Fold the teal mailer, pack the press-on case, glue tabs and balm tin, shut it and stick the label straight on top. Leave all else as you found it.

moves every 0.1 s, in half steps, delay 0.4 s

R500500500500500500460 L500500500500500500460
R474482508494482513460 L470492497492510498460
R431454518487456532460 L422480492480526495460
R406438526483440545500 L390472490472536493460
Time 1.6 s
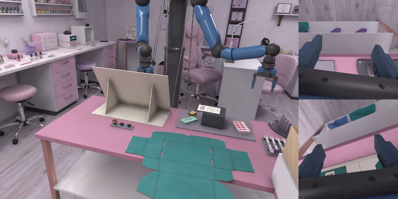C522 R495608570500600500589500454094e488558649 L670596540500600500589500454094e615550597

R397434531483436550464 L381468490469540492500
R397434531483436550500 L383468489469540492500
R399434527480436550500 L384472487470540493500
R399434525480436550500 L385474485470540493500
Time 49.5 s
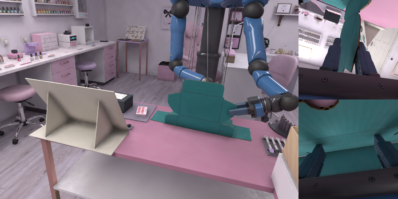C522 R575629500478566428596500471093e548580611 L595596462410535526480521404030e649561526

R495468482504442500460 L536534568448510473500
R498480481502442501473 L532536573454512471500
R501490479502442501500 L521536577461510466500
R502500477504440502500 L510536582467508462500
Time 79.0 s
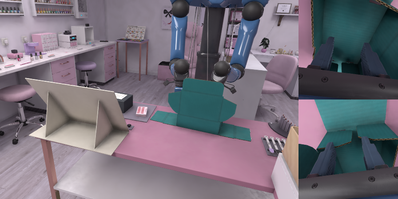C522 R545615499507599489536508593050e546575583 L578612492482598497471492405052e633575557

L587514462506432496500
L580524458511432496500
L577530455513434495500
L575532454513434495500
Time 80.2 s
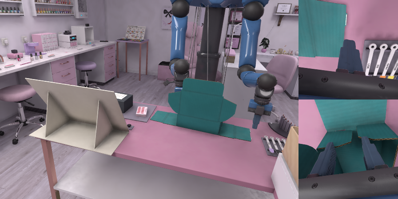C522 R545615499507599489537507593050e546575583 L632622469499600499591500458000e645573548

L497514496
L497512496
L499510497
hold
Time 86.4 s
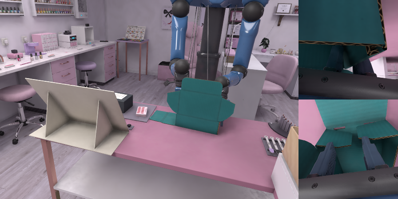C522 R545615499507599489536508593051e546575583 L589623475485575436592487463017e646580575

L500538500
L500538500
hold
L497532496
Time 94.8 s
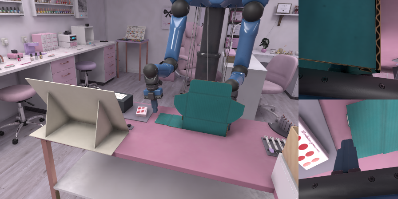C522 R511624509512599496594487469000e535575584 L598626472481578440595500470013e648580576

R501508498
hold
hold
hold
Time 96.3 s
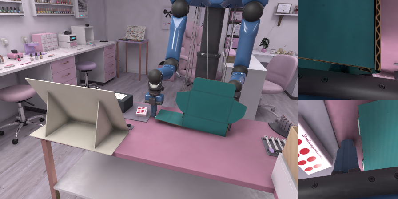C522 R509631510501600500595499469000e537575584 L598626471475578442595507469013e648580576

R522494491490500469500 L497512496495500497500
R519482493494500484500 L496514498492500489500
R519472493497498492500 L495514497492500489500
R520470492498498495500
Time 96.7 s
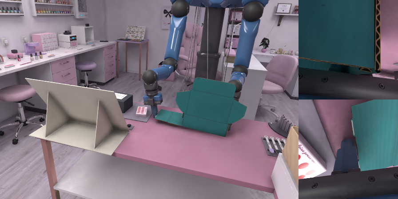C522 R513631509522597493592477470000e535575585 L598626471475578442595507469013e648580576

R522470491499500493500
R524474491497500488500
R529482490496498480500
R535494488493500477500
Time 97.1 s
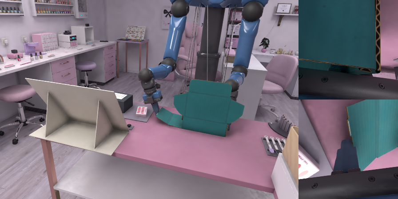C522 R516627507534594488589465471000e533575585 L597626471481578440595500469013e648580576

R529500490494500480500
L499514497
hold
R502504496
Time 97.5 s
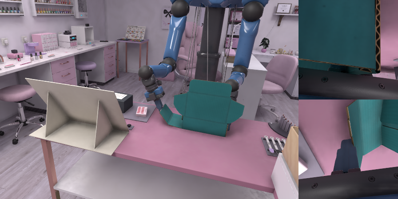C522 R521621506544589485584454473000e533574584 L597626471481578440595500469013e648580576

hold
R503506495498502499523
R507510490493504497500
R509506482485510499539
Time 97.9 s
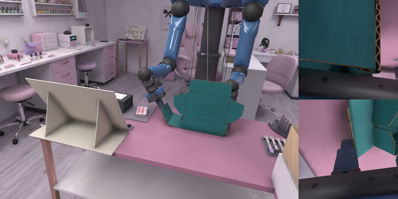C522 R524621505550585483581447474000e533574584 L597626471480578440595500469013e648580576

R508498473475516506500
R508482464468520511540
R507468461464526516534
R513458459462528515500
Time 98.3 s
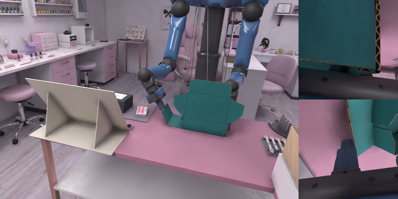C522 R525622504551584479579445474000e533575585 L597626471481578440595500469013e648580576

R525454461459526507500
R536460466460526496500
R548474474463524485500
R557488478471516482500
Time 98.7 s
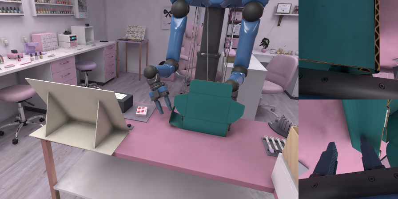C522 R526617497538580452580447474049e539578594 L598626471481578440595500470013e648580576

R560502480482510482500
R560512480493504488500
R558520481498500495500
R552536485507498512500
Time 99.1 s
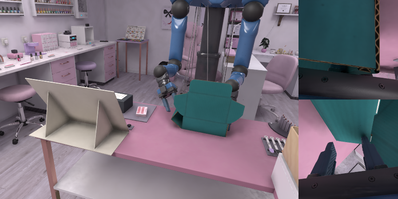C522 R534609491530564429574438475049e546580607 L597626471480578440595500469013e648580576

R538548489520498538500
R530558492527496555500
R528566493530496558500
R524574496530498558500
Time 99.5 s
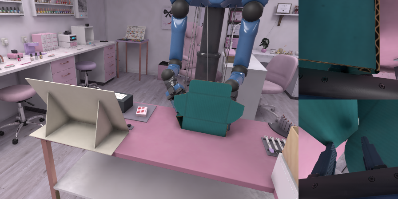C522 R546608487529554421569431478048e547580611 L597626471481578440595500469013e647580575

R521582497531498557500
R512586499529498547481
R497506492501500494500 L499506493502500501500
hold
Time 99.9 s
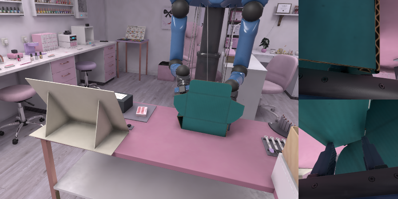C522 R549610486498571429591472470050e548580607 L597626471481578440595500469013e647580575

R496506489498500486510
R498508499501500498511
hold
L499506502500500500500
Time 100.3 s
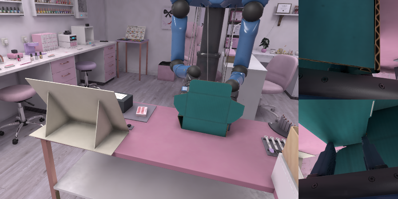C522 R550611486484572433595492469046e549580602 L598626470480578440595500469013e647580575

hold
hold
R493504506505500503514 L496508505
R489500510508500502500 L497512507497500501500
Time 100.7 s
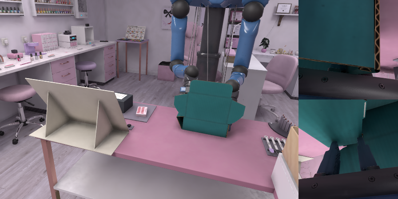C522 R550611485486572432594489469042e549580603 L598626470481578440595500469013e647580575

R485498513508500502500 L497514507
R485498513506500501529 L498518510496500503500
R484498510504500500500
R484496506504500497500
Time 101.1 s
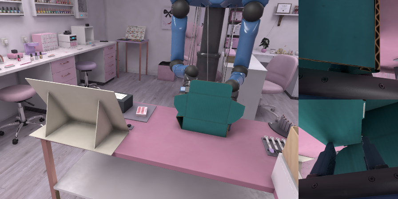C522 R550611485486573433595490469051e549580603 L597626470481578440595500469013e647580575

R487500505503498495500 L500518504
R488502503501500494500
R491500500500500496500
R496502498501500494500
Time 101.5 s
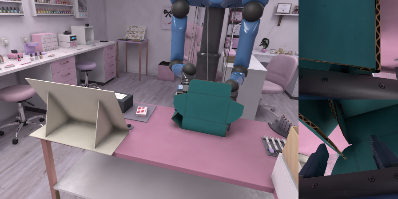C522 R547610488486575436595491469080e548580604 L597626471480578440595500468013e648580575

R496510498495500478500
R496518498487500458497
R496520500484500450500
R500518500485500448500
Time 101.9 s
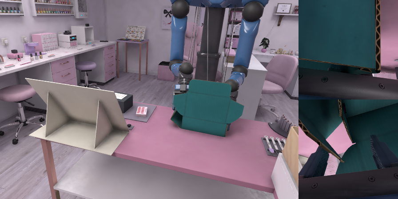C522 R545610489490576436594487469080e548580604 L597626471480578440595500468013e648580575

R511512496487500454472
R521512492489500462500
R533516491492498470500
R539520488498498477500
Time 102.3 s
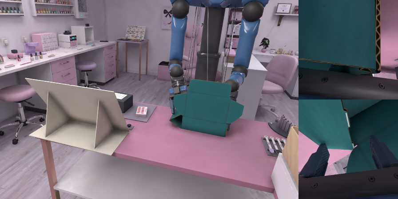C522 R544613489512570429586457472077e547580608 L597626471480578440595500468013e648580575

R534526489
R528530493502496490500
hold
hold
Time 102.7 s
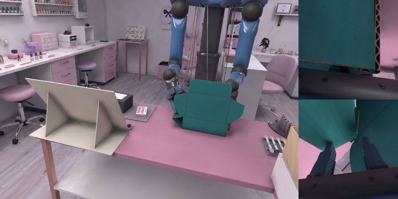C522 R544611488525558422574437476051e547580611 L597626471481578440595500469013e648580576

R505516498508496493490
R492502503512494494500
R475486506512492497500 L494518499497502501500
R464474510513490500500
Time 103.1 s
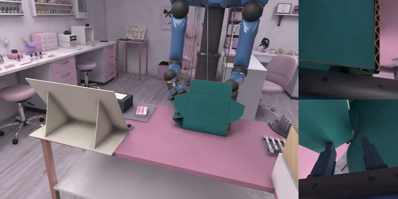C522 R546610488526556422573435477050e547580611 L598626472481578440595500470013e648580576

R452472517523482502468 L496518498
R445480527537474502460
R444492538550468502500
R446506548557464501500
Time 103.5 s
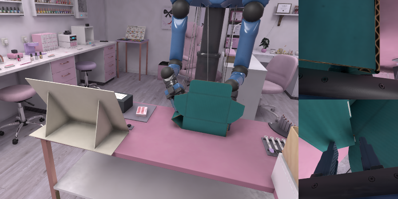C522 R543608490530561427573436476040e547580609 L598626472481578440595500469013e648580576

R450520549553468501500
R453534544543474503500
R456550532529484505500
R462556520515492505500
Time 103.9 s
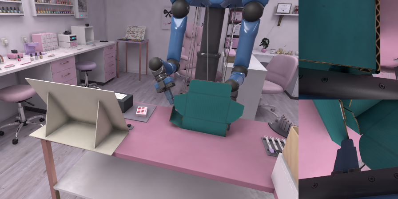C522 R531605497542579455578443474000e540578596 L597626472480578440595500468013e648580576

R476538509
R491514500
hold
hold
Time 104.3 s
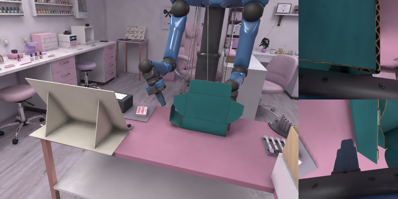C522 R522613506546587485583452473000e533574584 L597626472480578440595500468013e648580576

R499502497502500501500
R500506496
R511526492499500497500
R522546486497500496500
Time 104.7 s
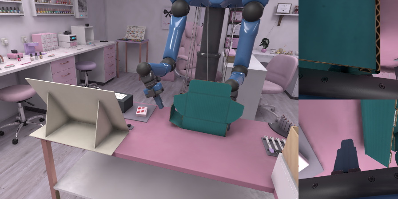C522 R520616507545588486584453473000e532574584 L597626472480578440595500468013e648580576

R527550484498500495500
R528542487497502492500
R530530488498502490500
R530522488496500489500
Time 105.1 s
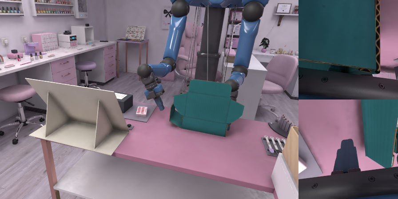C522 R522620506546588486583452473000e532574584 L597626472480578440595500468013e648580576

R527512486494502490500
R525504485491504491500
R520496481486508491500
R515488478482512491500
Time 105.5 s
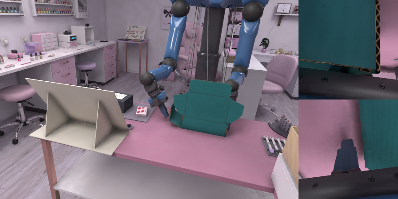C522 R528627503551584484580446473000e534574584 L597626472480578440595500468013e648580576

R512484475477518493500
R512482470472522493500
R512480470472522493500
R509478471472522493500
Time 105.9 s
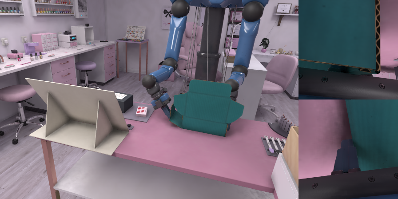C522 R534627500556579474575439475000e535575586 L597626472480578440595500468013e648580576

R510478474474522494500
R513476477477522498500
R515474478479522499500
R511476481481520498540
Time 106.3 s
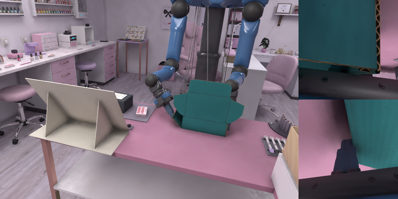C522 R536623495553569451568431477000e539578594 L597626472480578440595500468013e648580576

R506486487487512498540
R501496494494504499540
R500502496498500499540
R499502497501500498540
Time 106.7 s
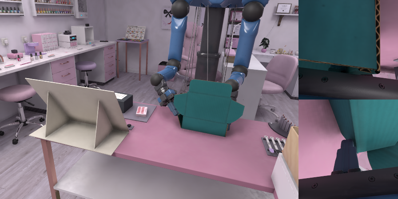C522 R539617490544558432564426479000e544579603 L597626472480578440595500469013e648580576

R499502497501500498537
hold
hold
R502502496
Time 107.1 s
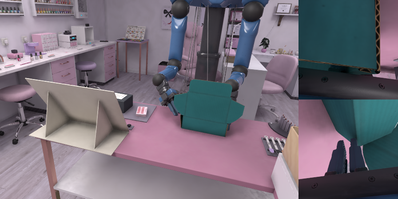C522 R540616489542555428563425480019e545580605 L597626472480578440595500469013e648580576

R512496494498504504500
R521490492496508505500
R527490491495508506500
R528492489497506507500
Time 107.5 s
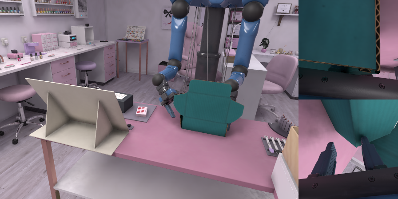C522 R540616489542554428562424479048e545580605 L597626472481578440595499469013e648580576

R528494489498506508500
R525496490498504508500
R517498493497502505500
hold
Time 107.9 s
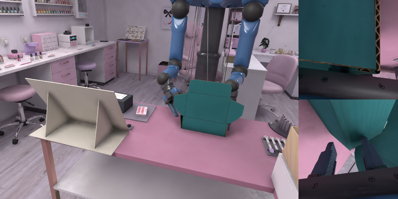C522 R544613488536554424564426479048e546580608 L597626472481578440595499469013e648580576

hold
hold
hold
R506510496511500528500
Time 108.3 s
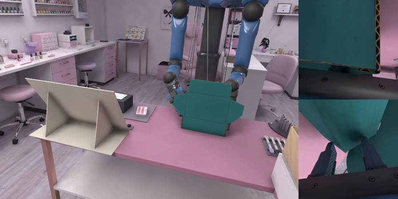C522 R549612487531554422567430478049e547580610 L597626472480578440595500469013e648580576

R512518494520500556500
R512522493521500563500
R510528494521500563500
R507532494522500566500
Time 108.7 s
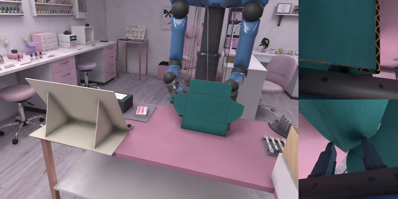C522 R549612487531554422567429478049e547580610 L597626472480578440595500469013e648580576

R504532495521500563483
R492528498517500548500
R481528502512500535477 L498518499
R478524505509500522500
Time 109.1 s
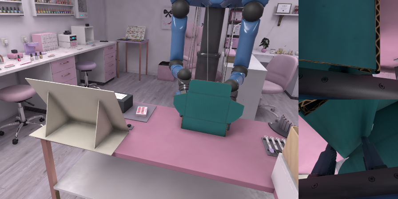C522 R551617486498574433592476470048e548580605 L597626472481578440595499469013e648580576

R482518505506500512490
R488516503505500509490
R490518502504500506490
R488526501505502504490
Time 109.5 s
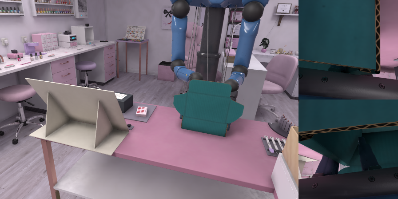C522 R548622487471576442594511469033e550579599 L597626472481578440595499469013e648580576

R488536503
R486544502
R485552504
R485556504
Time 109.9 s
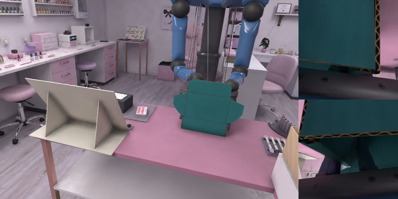C522 R548622487471575441595513470031e550579599 L597626472480578440595500469013e648580576

R484556506
R484554506
R484552506
hold
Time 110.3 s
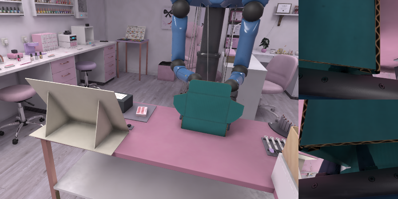C522 R548623487472574439595510470032e550579600 L597626472480578440595500469013e647580575

hold
hold
R484540506
R486530507
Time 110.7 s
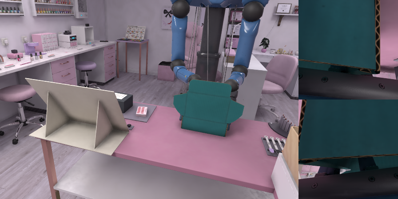C522 R548624486473574438595509470032e550579600 L597626472480578440595500469013e647580575

R487520505
R488510506
R491500505
R492494503510502511490
R495496502510502511490
R496500500509502509490
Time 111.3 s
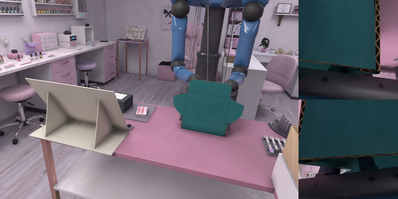C522 R548624486473574439595509469032e550579601 L597626472480578440595500469013e648580576

R496502500507500508490
R496506500506500507490
R498506499506502507490
R498506499507502508490
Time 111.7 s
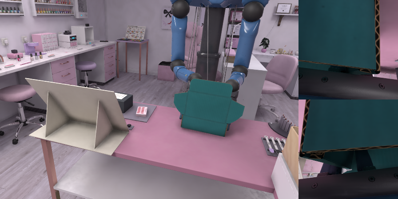C522 R548622487471575441594512469027e550579600 L597626472478578441595501467013e648580576

R498504499507502508490
R498506499506502507490
R501506498506502507490
hold
